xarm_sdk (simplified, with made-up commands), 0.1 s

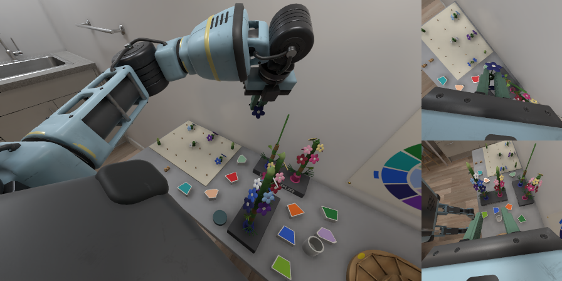R 463 -91 328, -9 67 -74, 99 12 0, 42. L 575 256 282, 29 30 -91, 72 -70 0, 13. Base. Head 44 42. Camera 176 58 523, 53 52 -67, 70 -71 0
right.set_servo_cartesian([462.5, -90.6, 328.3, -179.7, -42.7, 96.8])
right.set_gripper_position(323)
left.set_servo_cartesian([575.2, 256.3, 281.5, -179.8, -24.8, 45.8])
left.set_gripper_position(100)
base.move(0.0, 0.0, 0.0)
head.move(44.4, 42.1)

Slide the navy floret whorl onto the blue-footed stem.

right.set_servo_cartesian([462.7, -90.7, 329.0, -179.7, -42.8, 96.8])
left.set_servo_cartesian([582.8, 220.0, 302.5, -180.3, -24.8, 49.6])
left.set_gripper_position(0)
base.move(0.0, 0.1, 0.0)
